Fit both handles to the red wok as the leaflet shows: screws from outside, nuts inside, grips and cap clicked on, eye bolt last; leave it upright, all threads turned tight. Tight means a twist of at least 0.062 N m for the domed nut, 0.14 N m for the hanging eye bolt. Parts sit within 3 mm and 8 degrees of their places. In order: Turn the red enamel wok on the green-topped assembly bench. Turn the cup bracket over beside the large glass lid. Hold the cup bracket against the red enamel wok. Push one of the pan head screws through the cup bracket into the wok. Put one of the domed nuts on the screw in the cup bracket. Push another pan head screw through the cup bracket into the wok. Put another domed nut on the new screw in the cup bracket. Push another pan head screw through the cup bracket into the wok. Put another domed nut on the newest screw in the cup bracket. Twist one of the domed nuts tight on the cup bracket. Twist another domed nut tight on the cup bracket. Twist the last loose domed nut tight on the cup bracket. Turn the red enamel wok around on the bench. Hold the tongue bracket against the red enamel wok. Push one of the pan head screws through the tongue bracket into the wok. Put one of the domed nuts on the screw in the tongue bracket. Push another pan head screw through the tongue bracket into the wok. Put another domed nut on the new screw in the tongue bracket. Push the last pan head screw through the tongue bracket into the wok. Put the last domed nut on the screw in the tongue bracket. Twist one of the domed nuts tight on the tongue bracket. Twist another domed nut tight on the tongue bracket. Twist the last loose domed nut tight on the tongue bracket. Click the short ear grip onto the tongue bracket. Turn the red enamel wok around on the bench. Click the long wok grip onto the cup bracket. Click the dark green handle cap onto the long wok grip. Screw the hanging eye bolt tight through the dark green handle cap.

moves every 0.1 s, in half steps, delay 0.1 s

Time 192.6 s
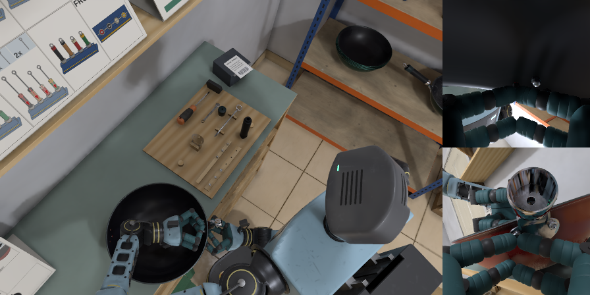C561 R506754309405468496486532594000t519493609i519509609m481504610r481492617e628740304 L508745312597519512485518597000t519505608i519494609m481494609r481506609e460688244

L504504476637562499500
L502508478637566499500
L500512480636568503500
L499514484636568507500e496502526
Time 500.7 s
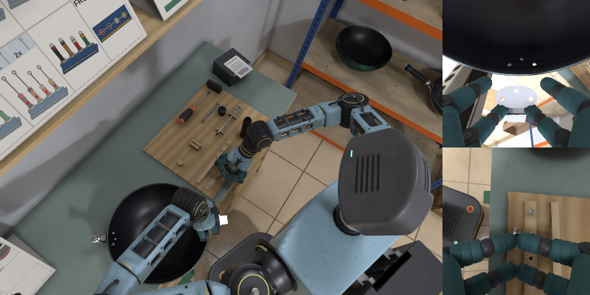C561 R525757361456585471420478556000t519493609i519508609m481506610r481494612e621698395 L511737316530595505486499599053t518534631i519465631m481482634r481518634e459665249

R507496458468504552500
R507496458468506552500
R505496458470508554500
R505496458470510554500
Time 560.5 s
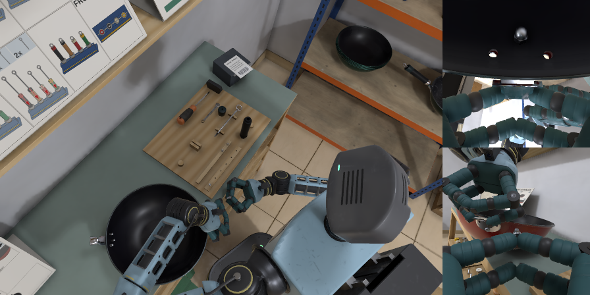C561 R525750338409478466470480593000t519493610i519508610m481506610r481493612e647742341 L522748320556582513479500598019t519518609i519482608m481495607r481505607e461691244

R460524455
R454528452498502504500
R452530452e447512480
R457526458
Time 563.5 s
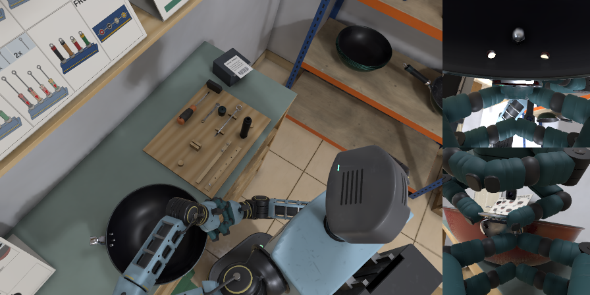C561 R508755323409469471475484596000t519493610i519508610m481506610r481493612e629747327 L522748320557582513479500598019t519518608i519482608m481495607r481505607e461691245

hold
R502500500
R500502500
hold
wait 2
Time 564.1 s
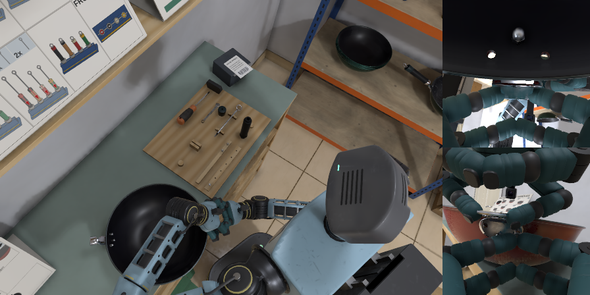C561 R507756323409469471475484596000t519493610i519508610m481506610r481493612e628747327 L522748320557582513479500598019t519518608i519482608m481495607r481505607e461691245

R502498498
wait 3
R500500498
R498500498
hold
hold
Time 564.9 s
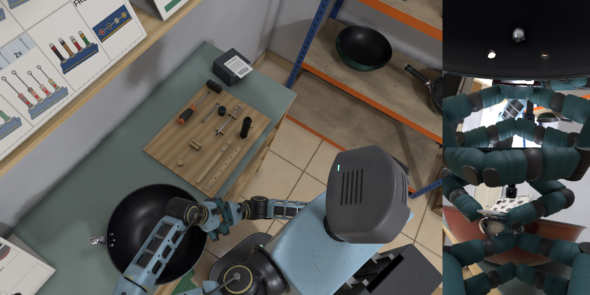C561 R507756323409469471475484596000t519493610i519508610m481506610r481493612e628747327 L522748320557582513479500598019t519518608i519482608m481495607r481505607e461691245

hold
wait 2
R502498500
R500498500
hold
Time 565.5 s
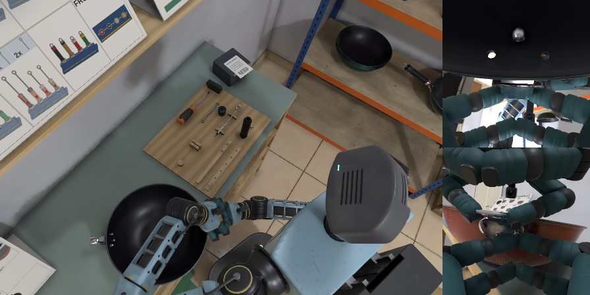C561 R507756323409469471475484596000t519493610i519508610m481506610r481493612e628747327 L522748320557582513479500598019t519518608i519482608m481495607r481505607e461691245

R498498498
R498498498
R498496498
R498496498
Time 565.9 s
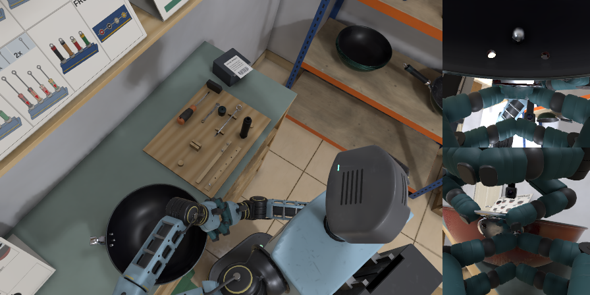C561 R506756323409469471475484596000t519493610i519508610m481506610r481493612e627747327 L522748320557582513479500598019t519518608i519482608m481495607r481505607e461691245

R498496498
R498498498
R496498498
R496498498
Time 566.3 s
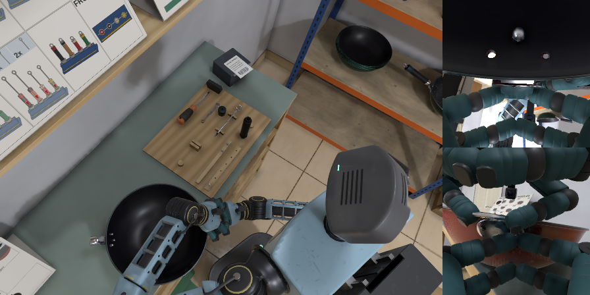C561 R505755322409469471475484596000t519493610i519508610m481506610r481493612e627747327 L522748320557582513479500598019t519518608i519482608m481495607r481505607e461691245

R496496498
hold
R500498498
hold
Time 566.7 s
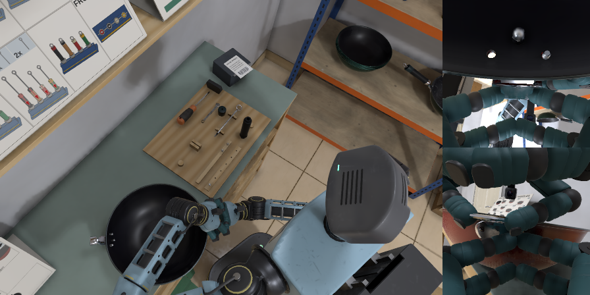C561 R504755322409469471475484596000t519493610i519508610m481506610r481493612e626747327 L522748320557582513479500598019t519518608i519482608m481495607r481505607e461691245

hold
Lt500495497i500508495m500507495r500494495
Lt499500500i500500501m500500501r500500499
Lt500502500i500498500m500498500r500502500
Lt500504500i500496500m500496500r500504500
Lt500506500i500495499m500488499r500512500
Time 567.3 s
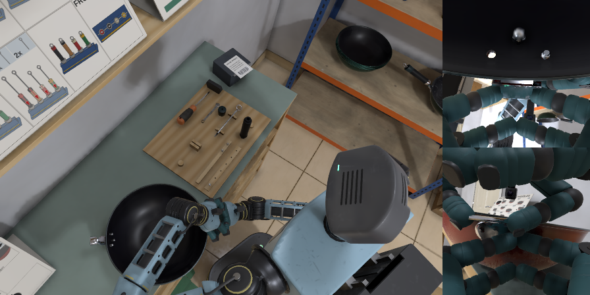C561 R504755322409469471475484596000t519493610i519508610m481506610r481493612e626747327 L522748320557582513479500598023t518519609i519480610m481494609r481507608e461691245

Lt500506501i500495500m500486500r500513501
Lt500502500i500498500m500488501r500511501
Lt500498500i500502500r500507501
hold
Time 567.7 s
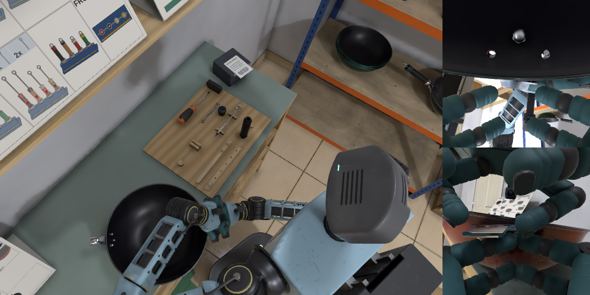C561 R504755322409469471475484596000t519493610i519508610m481506610r481493612e626747327 L522748320556582513479500598033t518525609i519476609m481480609r481519609e461691245

Li500502500
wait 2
L500496498
L496492498
L490482497
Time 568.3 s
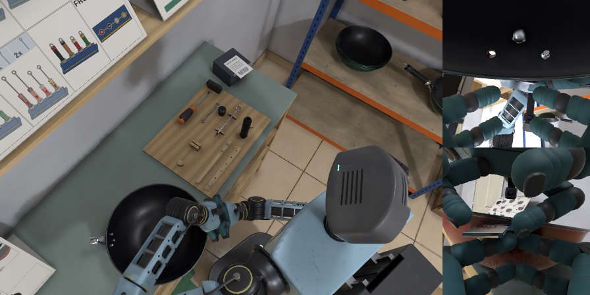C561 R504755322409469471475484596000t519493610i519508610m481506610r481493612e626747327 L522748320557582513479500598028t518523609i519478609m481479609r481522609e461691245

L484472497
R500498500 L482468495
R498496498 L484472495
L490480495
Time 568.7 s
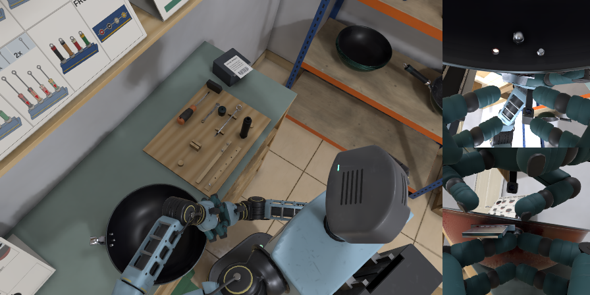C561 R504755322409469471475484596000t519493610i519508610m481506610r481493612e626747327 L520745320556582513478500598028t518523609i519478609m481479609r481522609e461689243

hold
L500494500
hold
L502498500
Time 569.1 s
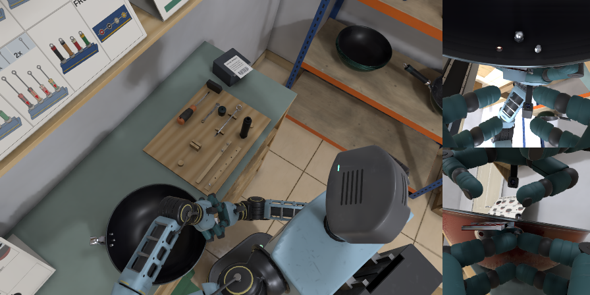C561 R504755322409469471475484596000t519493610i519508610m481506610r481493612e625747327 L518742319556582513478500598028t518523609i519478609m481479609r481522609e461688241

hold
L504498502t500495500i500505500m500505500r500495500
L507496519500504500500
L509494541502508500500t500495500i500505500m500505500
L514492573502512500500t500495500i500505500m500505500r500495500
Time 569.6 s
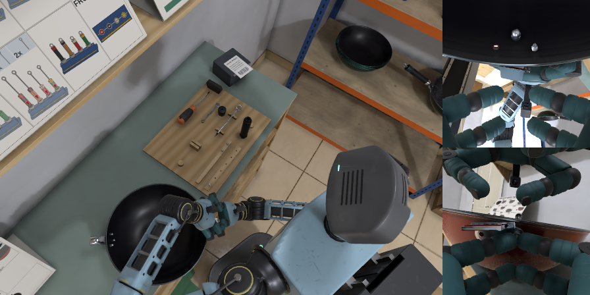C561 R504755322409469471475484596000t519493610i519508610m481506610r481493612e625747327 L518742320557582512479500598022t518519609i519481609m481481609r481519609e461689242

L520490602502516500500t500499500i500502499m500502499r500498499
L524492620502520504500t500495498i500507496m500507496r500492496e492534650
L526494628501522508500t500498499i500503499m500503499r500498499
L526500630501524512500t500495497i500507496m500507496r500493496
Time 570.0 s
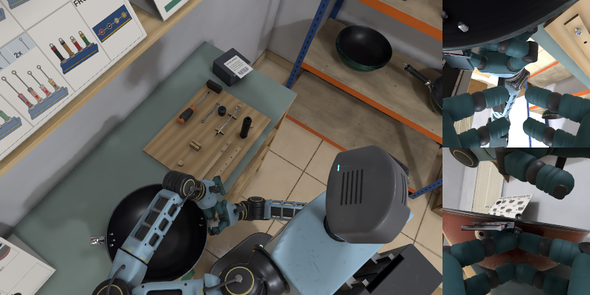C561 R504755322409469472475484596000t519493610i519508610m481506610r481493612e626747327 L521741336557582507489499599011t518514608i519487607m481487607r481513607e459694259

L528506629501526516500t500501501i500498502m500498502r500502502
L528516629500526522500t500501502
L528524627502526526500
L528532625504526530500r500502502
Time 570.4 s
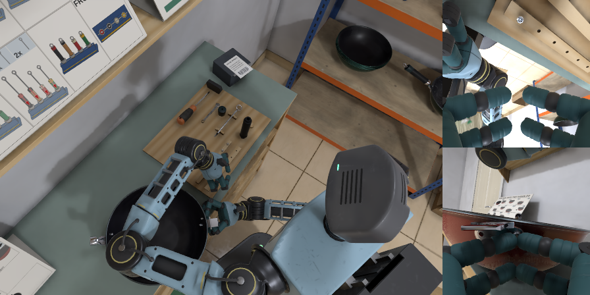C561 R504755322409469472475484596000t519493610i519508610m481506610r481493612e626747327 L524743357551586498504500600010t518514609i519487608m481487608r481513608e463697286

L526538623505524533500
L526544621507524537500
L525548616509522537500
L520542598509520535500
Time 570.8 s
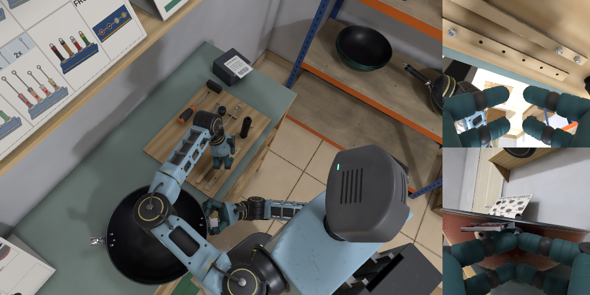C561 R504755322409469472475484596000t519493610i519508610m481506610r481493612e626747327 L527748374538592493517501599012t518514609i519486609m481486609r481514609e475696308

L516534576508514529500
L508520545507508519500
L504510522505504510500
R498500498
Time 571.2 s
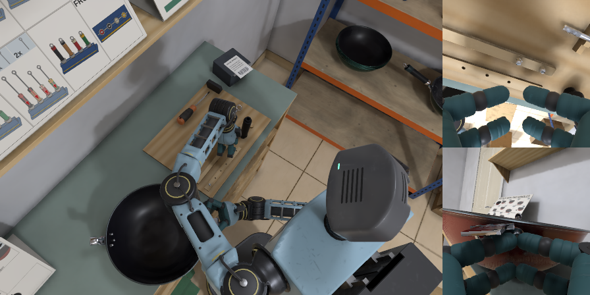C561 R504755322409469472475484596000t519493610i519508610m481506610r481493612e626747327 L530754389521597493526501596012t518514609i519486609m481486609r481514609e490694321

hold
hold
L500500498
hold
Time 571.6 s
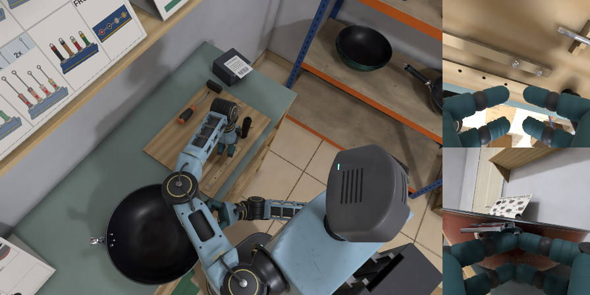C561 R504755322409469471475484596000t519493610i519508610m481506610r481493612e625747327 L530755389520598494527500596012t518514609i519486609m481486609r481514609e491693322

hold
L498500498
hold
L498500498
hold
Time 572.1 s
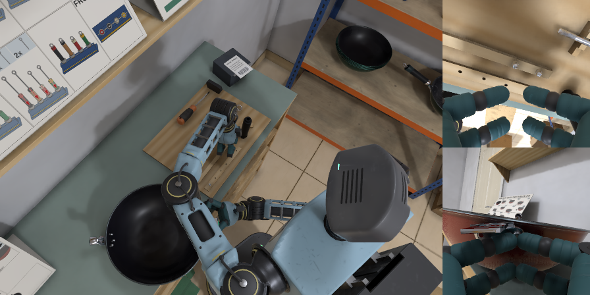C561 R504755322409469471475484596000t519493610i519508610m481506610r481493612e625747327 L529755389520598494527500596012t518514609i519486609m481486609r481514609e491693322

hold
hold
L500508498500496500500
L500520498500490500500
L500536500500482500500
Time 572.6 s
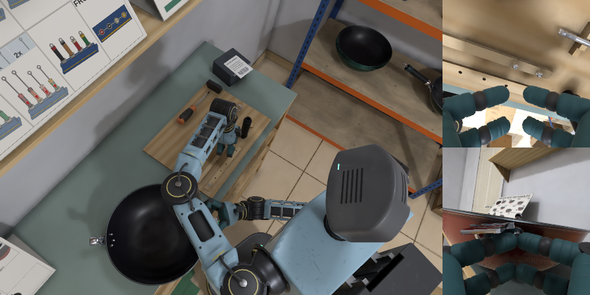C561 R504755322409469471475484596000t519493610i519508610m481506610r481493612e625747327 L529755389520598494526500596012t518514609i519486609m481486609r481514609e491694322

L500546500502476500500
L500548502502476500500
L500544500502478500500
L500532500
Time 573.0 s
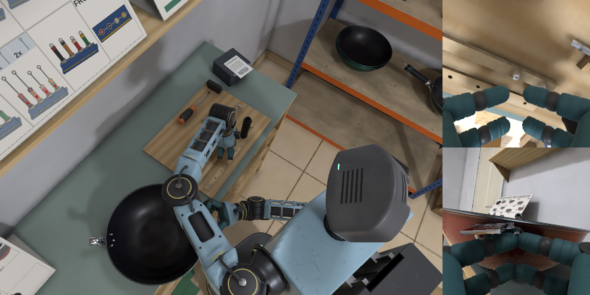C561 R504755322409469471475484596000t519493610i519508610m481506610r481493612e625747327 L529762390521598497515500599012t518514609i519486609m481486609r481514609e491697321

L500520498
L500510498
hold
hold
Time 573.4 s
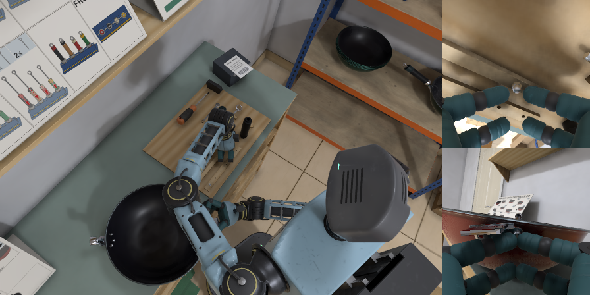C561 R504755322409469471475484596000t519493610i519508610m481506610r481493612e625747327 L529766390521598498510500600012t518514609i519486609m481486609r481514609e491699320

hold
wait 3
L502496498
hold
hold
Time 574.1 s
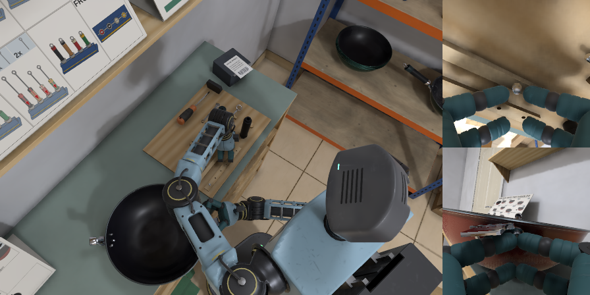C561 R504755322409469471475484596000t519493610i519508610m481506610r481493612e625747327 L529766390521598498510500600012t518514609i519486609m481486609r481514609e491699320

hold
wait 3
L500500500
hold
L498500500
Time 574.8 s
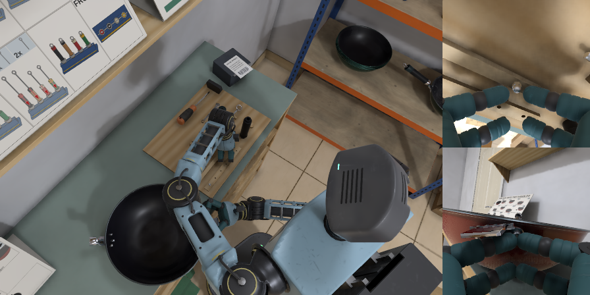C561 R504755322409469471475484596000t519493610i519508610m481506610r481493612e625747327 L529766390521598498510500600012t518514609i519486609m481486609r481514609e491699320

hold
hold
hold
Lt500495500i500505501m500505501r500495500
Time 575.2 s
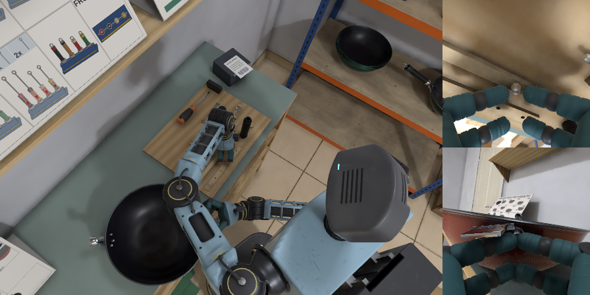C561 R504755322409469471475484596000t519493610i519508610m481506610r481493612e625747327 L529766390521598498510500600012t518514609i519486609m481486609r481514609e491699320

hold
Lt500495500i500505500m500505500r500495500
Lt500495500i500505500m500505500r500495500
Lt500499500i500501500m500505500r500495500
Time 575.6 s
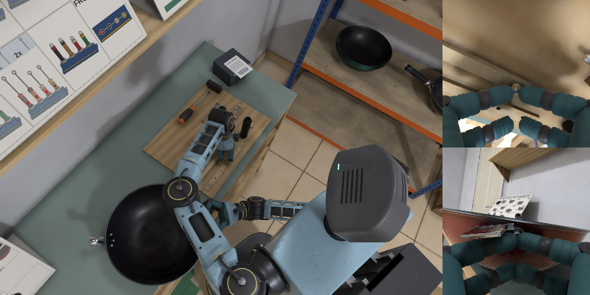C561 R504755322409469471475484596000t519493610i519508610m481506610r481493612e625747327 L529766390521598498510500600003t518509609i519490609m481490609r481510609e491699320

Li500501499m500501499r500499499
L502500498t500498498i500504497m500502498r500498498
Lm500502497r500498497
Lt500497498i500505497m500503497r500497497
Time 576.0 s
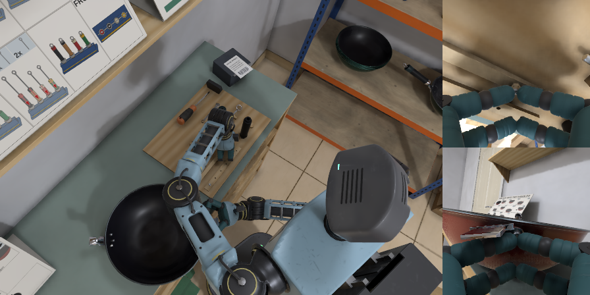C561 R504755322409469471475484596000t519493610i519508610m481506610r481493612e625747327 L529766390521598498510500600001t518508609i519491609m481493609r481507609e491699320

Lr500497498
hold
L500500498
L500498498
L500496498
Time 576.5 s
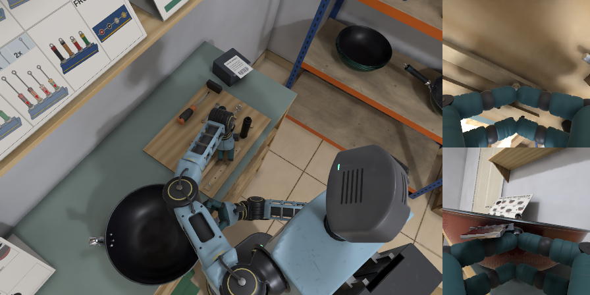C561 R504755322409469471475484596000t519493610i519508610m481506610r481493612e625747327 L529766390521598498510500600000t518507608i519493608m481494608r481506608e491699320

L502492498
L502488498
L502484498
L500478498t500497498i500504498m500504498r500496498
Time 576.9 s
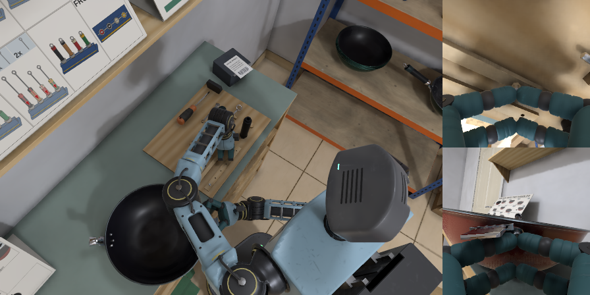C561 R504755322409469471475484596000t519493610i519508610m481506610r481493612e625747327 L529765390521598498510500600000t518507608i519493608m481494608r481506608e491698320

L500474498
L500472498
L502474498t500497498
L502480498i500505497m500504497
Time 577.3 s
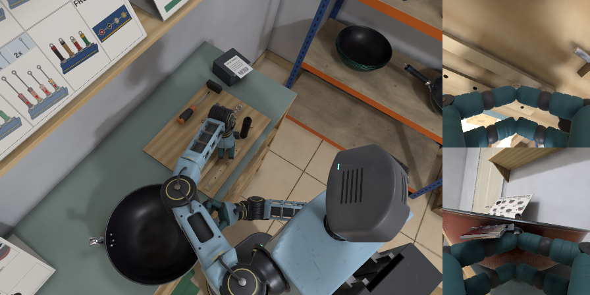C561 R504755322409469471475484596000t519493610i519508610m481506610r481493612e625747327 L529762390521598498510500600000t518507608i519493609m481494608r481506608e490697320

Lr500496497
hold
hold
hold
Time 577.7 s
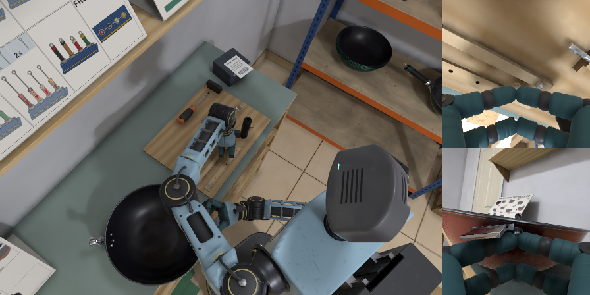C561 R504755322409469471475484596000t519493610i519508610m481506610r481493612e625747327 L529759390521598498509500600000t518507608i519493609m481494608r481506608e490696320

Lt500497499m500502501r500498501
Lm500503497r500497497
Lm500503497r500497497
Li500505496m500503497r500497497
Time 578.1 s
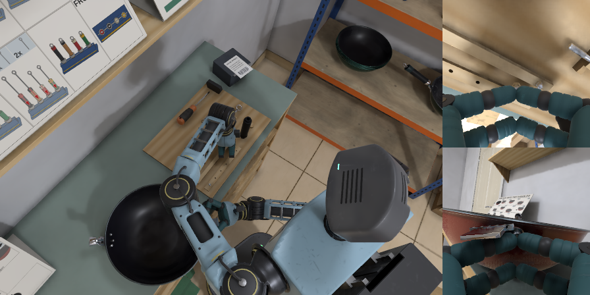C561 R504755322409469471475484596000t519493610i519508610m481506610r481493612e625747327 L529759390521598498510500600000t518506609i519493609m481494609r481506609e490696320

Lt500497498
Lm500503497r500497497
hold
hold
hold
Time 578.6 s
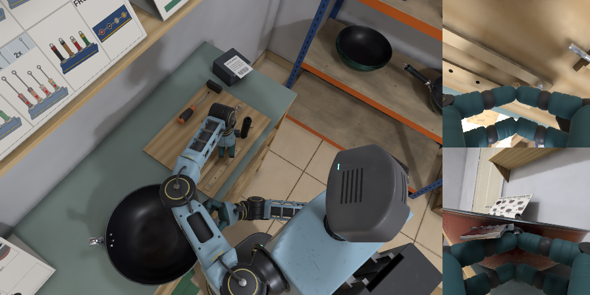C561 R504755322409469471475484596000t519493610i519508610m481506610r481493612e625747327 L529759390521598498510500600000t518506609i519493609m481494608r481506608e490696320

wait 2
L498480494498494502500
L495458488496486502500
L492424479492476501500
L488400471490468501500
L487382467488462501500
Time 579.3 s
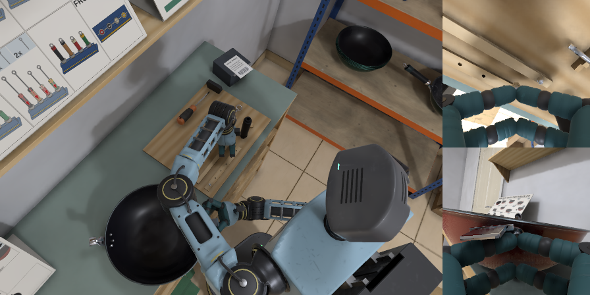C561 R504755322409469471475484596000t519493610i519508610m481506610r481493612e625747327 L529756389520598498505501600000t518506609i519493609m481494607r481506607e487693320

L485376465486458501500
L483380461484454501500
L480390454480446500500
L474412444474432500500
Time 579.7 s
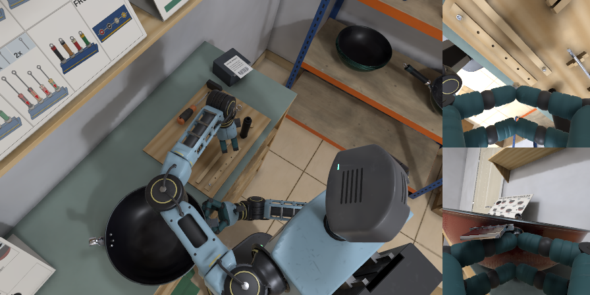C561 R504755322409469471475484596000t519493610i519508610m481506610r481493612e625747327 L526735384520598496481508598000t518506609i519493609m481494607r481506607e482685317

L469436431468416499500
L464460423464402499500
L462478419462396499500
L462492419460394497500
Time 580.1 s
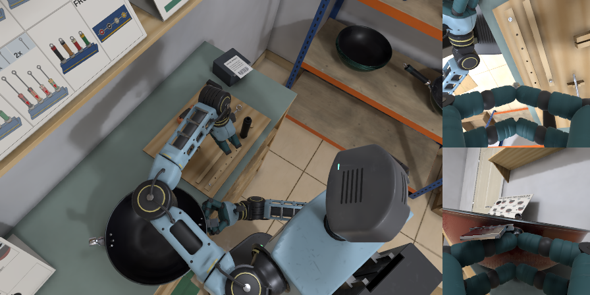C561 R504755322409469471475484596000t519493610i519508610m481506610r481493612e625747327 L522724375523597492449519584000t518506609i519493609m481494607r481506607e475681311

L462502419458394495500
L464510421458394495500
L464514423456394492500
L466520425457396490500
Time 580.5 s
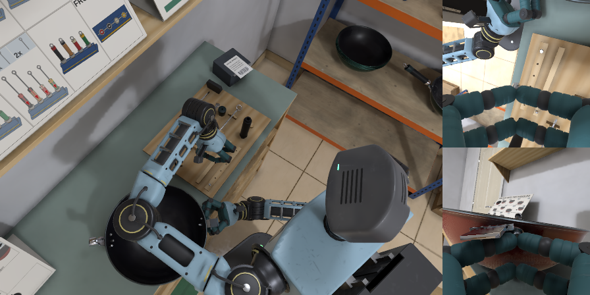C561 R504755322409469471475484596000t519493610i519508610m481506610r481493612e625747327 L516723361532594488411534529000t518506609i519493609m481494607r481506607e466681299

L466522425455398488500
L466526427455400486500
L468528427455402484500
L468530429455404482500
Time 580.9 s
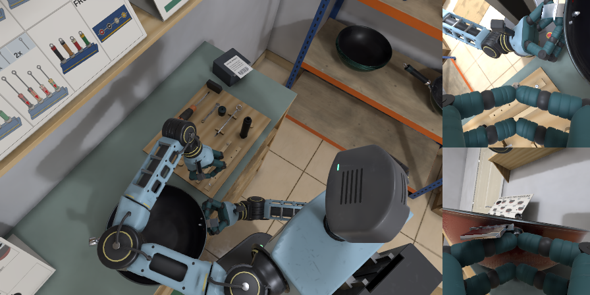C561 R504755322409469471475484596000t519493610i519508610m481506610r481493612e625747327 L510726349544589488413539469000t518506609i519493609m481494607r481506607e460684284

L469532431456406478500e485506388
L469534431454410476500
L469536433454412474500
L471540433454416472500
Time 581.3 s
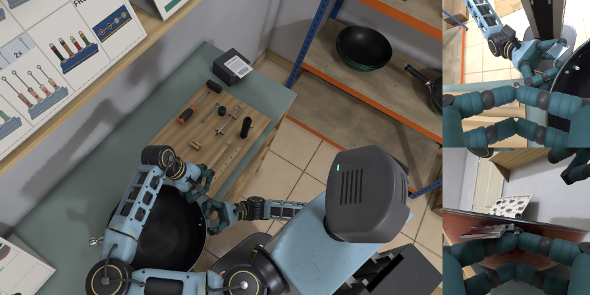C561 R504755322409469471475484596000t519493610i519508610m481506610r481493612e625747327 L505731338558581495447533422000t518506609i519493609m481494607r481506607e457685267

L471544435454418470500
L473550436455420466500e516488407
L473558438453422464500e514472421
L475566440455426462500e513466437
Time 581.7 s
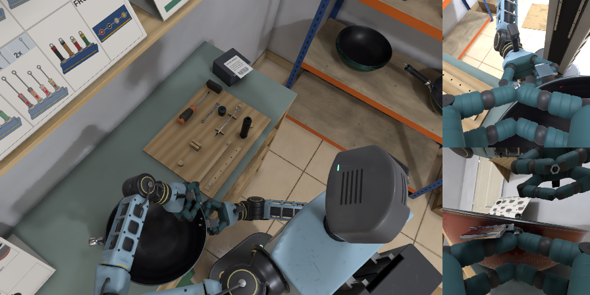C561 R504755322409469471475484596000t519493610i519508610m481506610r481493612e625747327 L501738328571570506494515401000t518506609i519493609m481494607r481506607e459686250

Re502504504 L478570444457432462500e512472455
L491562459466448469500e506482472
L504550474476464478500e503494490
L515532487485480489500e498496502
